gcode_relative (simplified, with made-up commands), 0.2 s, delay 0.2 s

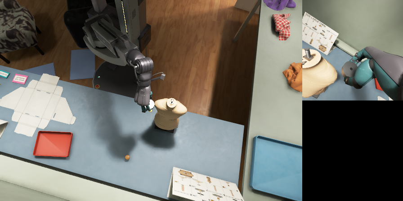R 350 570 1185, -4 16 -99, 95 30 1, 44, tips 16 15 122, 25 73 123, 7 75 123, -8 29 64, -17 31 56. Base. Camera 635 755 2178, -29 -18 -94, -52 86 0

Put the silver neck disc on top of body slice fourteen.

G91 G1 X-15.7 Y15.5 Z17.4 A0.0 B0.4 C-0.2 S29.1
